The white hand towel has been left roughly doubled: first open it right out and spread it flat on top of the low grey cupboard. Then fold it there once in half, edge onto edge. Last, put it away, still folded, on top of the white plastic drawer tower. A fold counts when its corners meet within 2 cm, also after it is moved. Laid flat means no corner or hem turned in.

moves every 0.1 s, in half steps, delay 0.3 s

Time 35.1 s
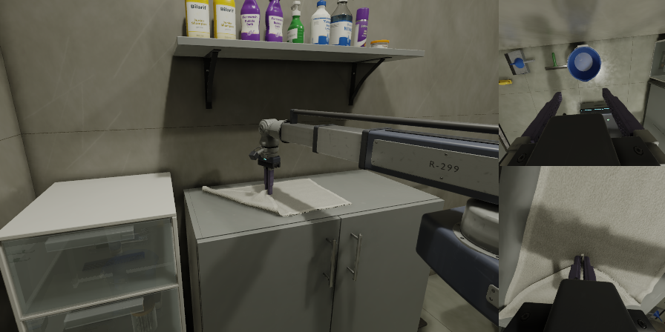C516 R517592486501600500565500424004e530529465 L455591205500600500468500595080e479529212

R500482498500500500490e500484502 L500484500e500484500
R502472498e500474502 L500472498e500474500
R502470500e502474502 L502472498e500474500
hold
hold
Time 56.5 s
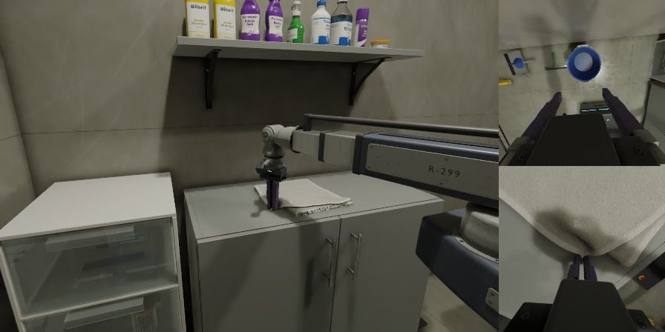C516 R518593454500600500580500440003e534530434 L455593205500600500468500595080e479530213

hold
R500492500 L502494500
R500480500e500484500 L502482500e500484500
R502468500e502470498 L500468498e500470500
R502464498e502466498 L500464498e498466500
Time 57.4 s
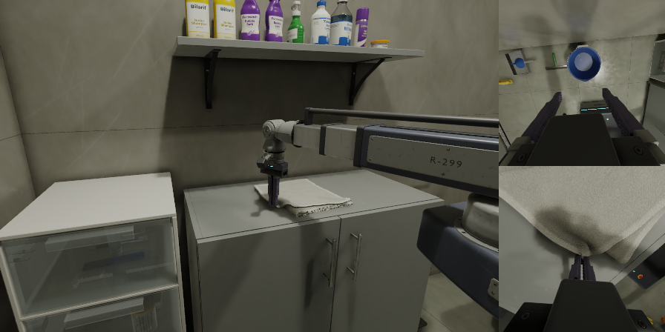C516 R519587454500600500580500440003e534524434 L455587205500600500468500595080e479524212

hold
L502498500
R502498498502500500500
R502496500510500498500
R502496500517500493500
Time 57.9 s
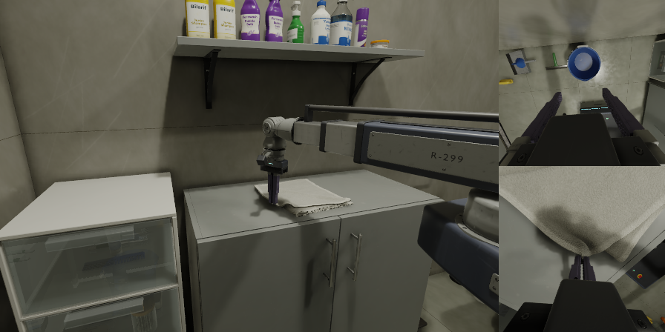C516 R519587454500600500580500440003e534524434 L455587205500600500468500595080e479524212

R504494499515500481500
R507490503511500470500
R512486508510500466500
R518480513514498465500
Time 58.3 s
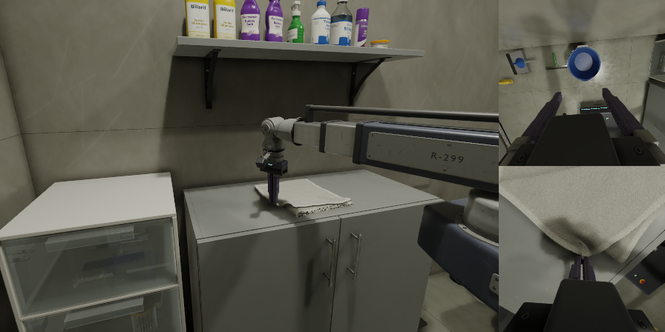C516 R520586454509599509580499440003e532524430 L455587205500600500468500595080e479524213

R528474520517498467500
R536468531517496467500
R548464545517496467500
R556460555517494467500
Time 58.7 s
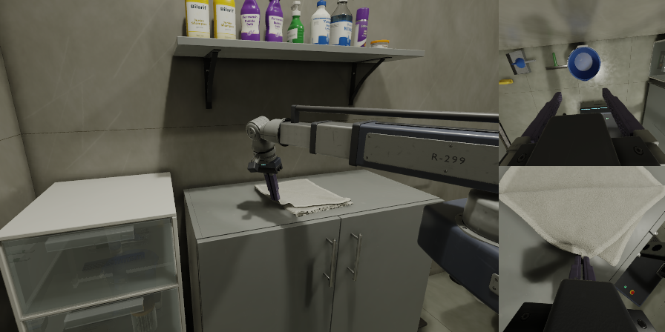C516 R524583458531593519579486440003e522524428 L455587205500600500468500595080e479524213

R564460568513492469500
R568464576510492474500
R567472582505492481500
R561482585502492486500
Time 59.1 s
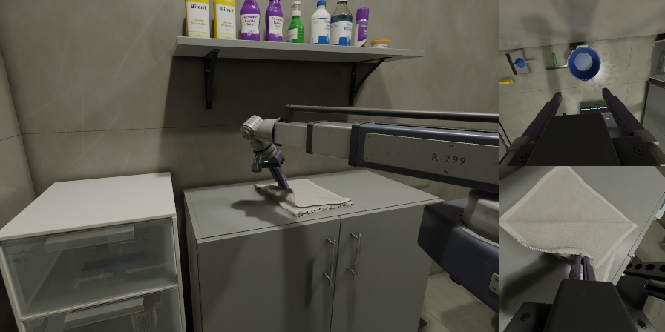C516 R535575470550582530577474442003e521524432 L455587205500600500468500595080e479524213

R555492588497492494500
R551502589494492501500
R547514589489492508500
R541522588486492513500
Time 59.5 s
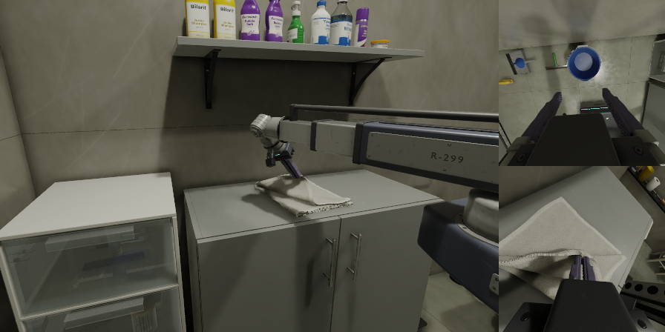C516 R547573488554578532578468446003e527524445 L455587205500600500468500595080e479524212

R535528585483494519500
R530532580480494526500
R523534567481494530500
R515530554481494532500
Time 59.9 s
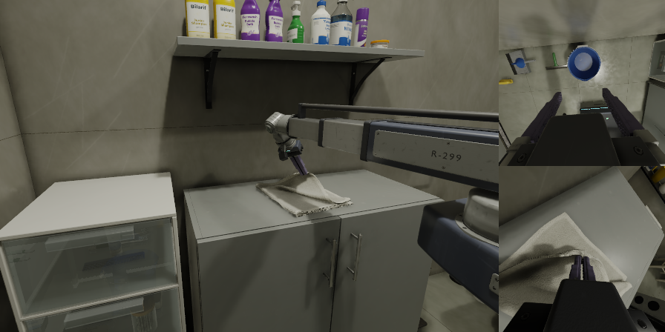C516 R555578506544586526584471454003e538524465 L455587205500600500468500595080e479524212

R509524539481496532500
R505520530481498532500
R503514518481498534500
R502510510481498532500
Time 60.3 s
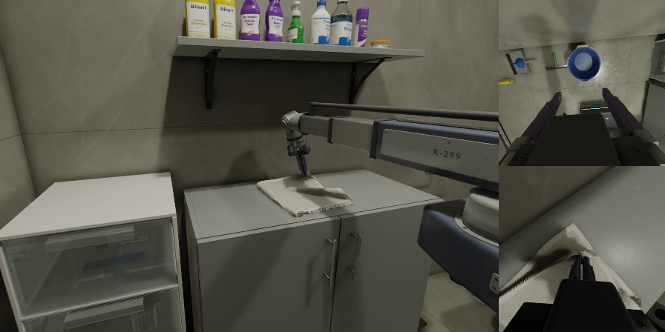C516 R558584516526595515590482459003e551524483 L455587205500600500468500595080e479524212

R501504504484498527500
R500500502489500520532
hold
hold
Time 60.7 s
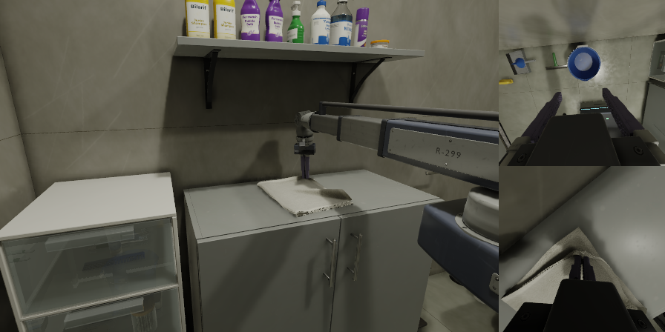C516 R558587519504600503592497462003e562524493 L455587205500600500468500595080e479524213

hold
R500498498500500500500
hold
hold
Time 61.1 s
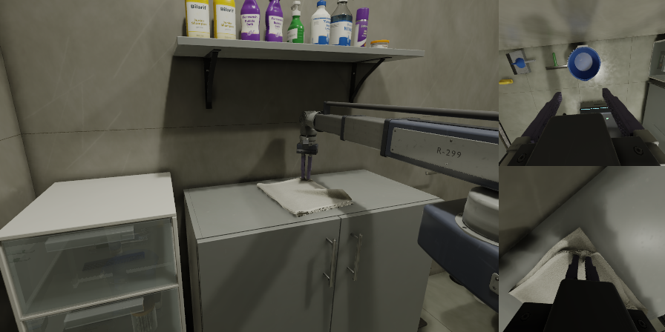C516 R558587519500600501592500461025e565524494 L455587205500600500468500595080e479524213

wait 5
R500496498
hold
hold
R499496496493500509515
R498494490489498518500
